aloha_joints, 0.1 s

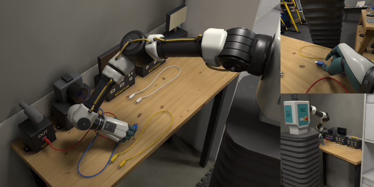R joints -33 70 73 118 -101 -96, 40 -503 33, -63 22 -75, 20 97 12, 7, tips 15 31 124, 16 63 125, 7 43 74, -10 41 66, -22 39 59. Torso joints 450. Base. Camera 791 -148 1018, -67 -28 -69, -39 92 1
[-0.567, 1.230, 1.271, 2.063, -1.756, -1.677, 0.07, 0.015, 0.031, 0.124, 0.016, 0.063, 0.125, 0.007, 0.043, 0.074, -0.010, 0.041, 0.066, -0.022, 0.039, 0.059, 0.450, 0.000, 0.000, 0.000]

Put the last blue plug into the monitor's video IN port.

[-0.538, 1.191, 1.258, 2.013, -1.764, -1.674, 0.07, 0.015, 0.031, 0.124, 0.015, 0.063, 0.125, 0.006, 0.044, 0.074, -0.010, 0.041, 0.065, -0.021, 0.040, 0.059, 0.450, 0.000, 0.000, 0.001]
